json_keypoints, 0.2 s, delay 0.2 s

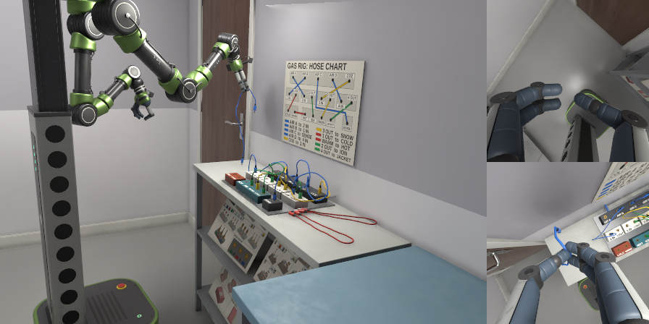R 730 -43 1238, 33 -20 -92, -52 -85 0, 0, tips 0 -5 146, 12 5 147, -12 6 147. L 359 342 1057, 11 33 -94, 48 -84 -24, 16, tips 0 17 130, 12 -16 131, -12 -16 130. Base. Camera -299 -1572 1334, 54 80 -24, 83 -55 3
{"right": {"points": [690.9, -19.3, 1349.0, 735.7, -34.9, 1238.3, 725.3, -52.0, 1238.4], "thumb": [0.0, -4.8, 145.7], "index": [11.5, 4.5, 147.1], "middle": [-11.5, 6.2, 146.7]}, "left": {"points": [346.5, 302.4, 1169.8, 367.8, 326.7, 1052.8, 350.4, 357.0, 1061.5], "thumb": [0.0, 17.1, 129.8], "index": [11.5, -16.0, 130.7], "middle": [-11.5, -16.1, 130.5]}, "base": [0.0, 0.0, 0.000]}

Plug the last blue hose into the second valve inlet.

{"right": {"points": [701.7, -21.6, 1348.9, 745.7, -34.9, 1237.6, 735.4, -52.3, 1237.4], "thumb": [0.0, 4.2, 141.7], "index": [11.5, -3.5, 144.1], "middle": [-11.5, -0.8, 143.7]}, "left": {"points": [346.0, 302.3, 1169.9, 367.4, 326.6, 1053.0, 349.9, 357.0, 1061.7], "thumb": [0.0, 17.6, 130.0], "index": [11.5, -15.5, 131.1], "middle": [-11.5, -15.3, 130.9]}, "base": [0.1, 0.0, 0.001]}
